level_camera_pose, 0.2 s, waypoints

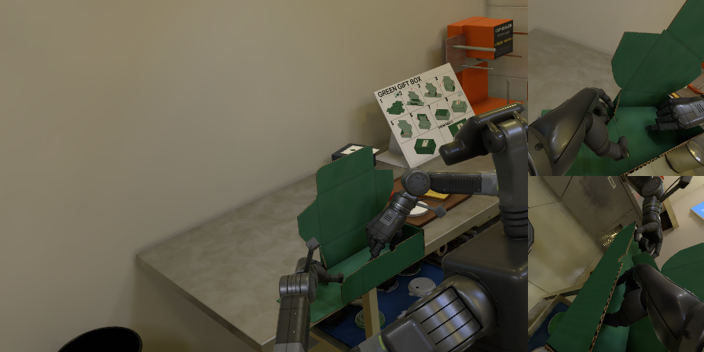R 189 896 1486, -17 96 21, -79 -1 -62, 42, tips 11 8 126, 14 87 127, 6 44 68, -9 40 60, -21 39 54. L 46 858 1393, 72 47 51, 58 0 -82, 41, tips 15 -9 115, 15 -86 116, 6 -44 75, -10 -40 67, -21 -39 60. Base. Camera 914, -6 38 92, 99 14 0
R547724622483596521421499438042t500500500i500500500m500500500r500500500l500500500 L512715598572547551558500418041t500500500i500500500m500500500r500500500l500500500 B500500500

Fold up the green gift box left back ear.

R548727622484597520421500438027t504506500i502493500m500500497r499500499l500500499 L517715600568547556564500423040t499500500i500503500l501500500
